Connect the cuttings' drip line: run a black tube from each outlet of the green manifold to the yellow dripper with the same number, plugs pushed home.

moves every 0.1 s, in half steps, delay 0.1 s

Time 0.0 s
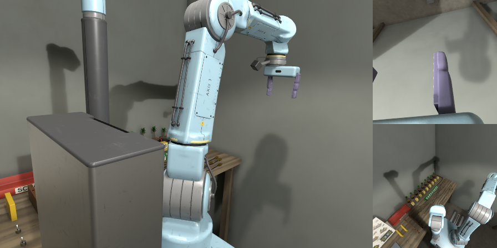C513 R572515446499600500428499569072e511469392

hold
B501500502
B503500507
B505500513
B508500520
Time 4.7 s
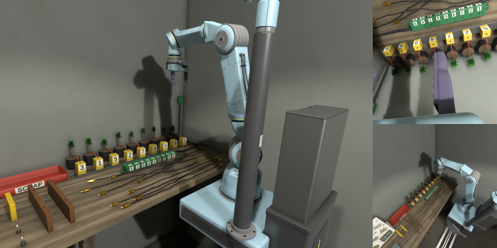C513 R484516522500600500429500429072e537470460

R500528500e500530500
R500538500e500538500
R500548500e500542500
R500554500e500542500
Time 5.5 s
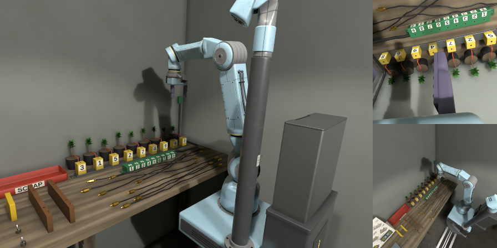C513 R484533522500600499429500429072e537486460

R500540500e500540500
R500538500e500540500
R500538500e500540500
R500540500e500540500
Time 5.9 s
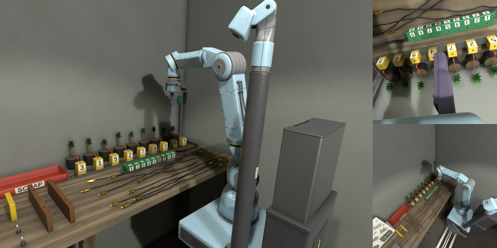C513 R484542522500600500429500429072e537495460

R500542500e500540500
R500540500e500540500
R500538500e500540500
R500536500e500540500
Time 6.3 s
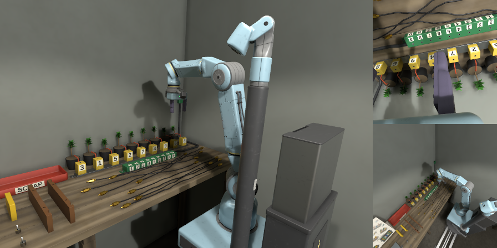C513 R484551522500600500429500429072e537504460

R500538500e500540500
R500540500e500540500
R500538500e500540500
R500528500e500540500
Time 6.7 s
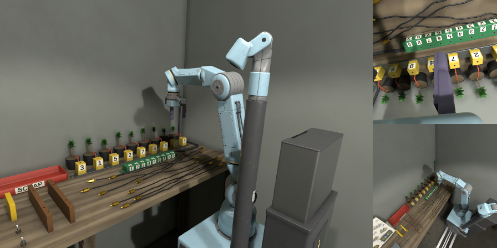C513 R484560522500600500429500429072e537513460

R500516500e500528500
hold
R500502500
hold
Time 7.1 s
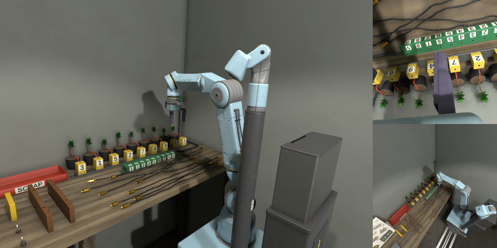C513 R484562522500600500429500429072e537517460

hold
hold
R483520492498484501500
R462538483497466502493
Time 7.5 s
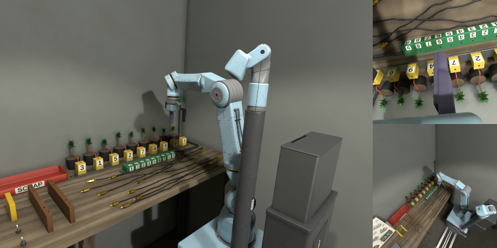C513 R483564521499600499433499426072e536517460

R442548464495450506500
R432546450493440507477
R425536432494434509500
R423526422495434511475
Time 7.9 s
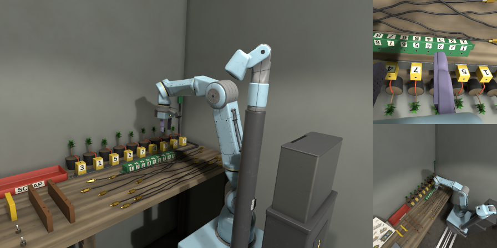C513 R469574510496600493470493405048e531518459

R425522418496432512500
R421530426496430512483
R422542442496430512500
R419556456496428515497
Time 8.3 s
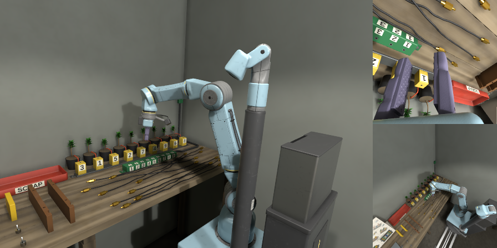C513 R452581494493599487524489404025e525520458

R423568475497430517500
R426578490497434517500e432532517
R427584499498434516500
R427586503500436517500
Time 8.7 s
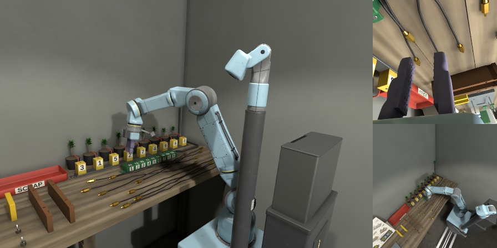C513 R435597490490597480570493429024e510527462

R438584508500446517500
R447582512499458513500
R460570513498476508500
R473552511
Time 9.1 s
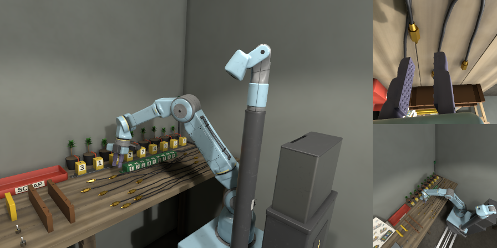C513 R424614491488596475589499455024e498536470

R487526506501500502500
hold
hold
hold
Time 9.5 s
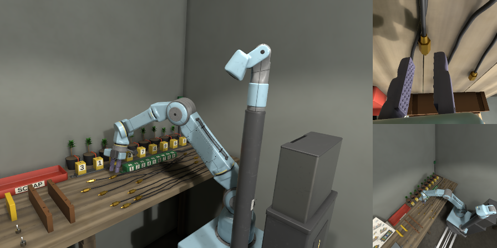C513 R422618492488596475590500455024e496538471

R499504498495510503500
R498508497488518508497
R498512497483524511500
R498514497482528512496
